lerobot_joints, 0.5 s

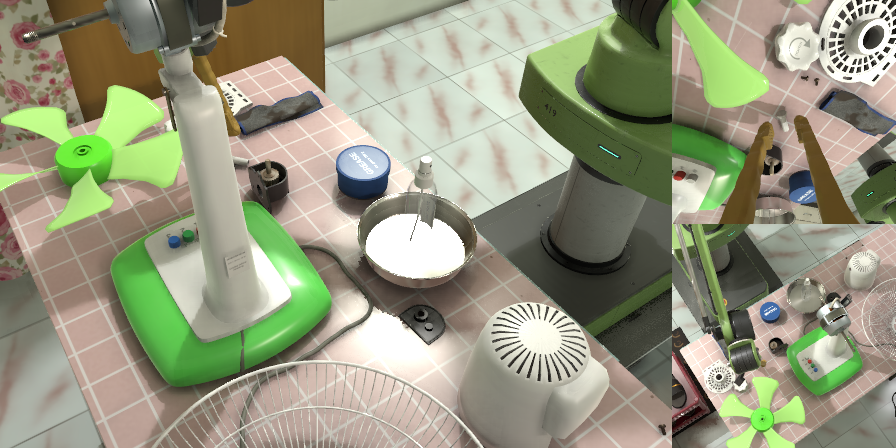R joints 16 36 121 9 103 33, 755 -167 49, -18 20 -96, -75 -66 0, 30. Torso joints 15. Camera 1014 554 643, -37 -59 -72, -85 53 0
{"j1.pos": 16.2, "j2.pos": 36.0, "j3.pos": 121.3, "j4.pos": 8.7, "j5.pos": 102.6, "j6.pos": 33.2, "grip.pos": 31, "t1.pos": 14.9}

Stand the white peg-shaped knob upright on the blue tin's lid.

{"j1.pos": 15.9, "j2.pos": 37.9, "j3.pos": 124.0, "j4.pos": 8.3, "j5.pos": 103.0, "j6.pos": 31.6, "grip.pos": 31, "t1.pos": 14.9}
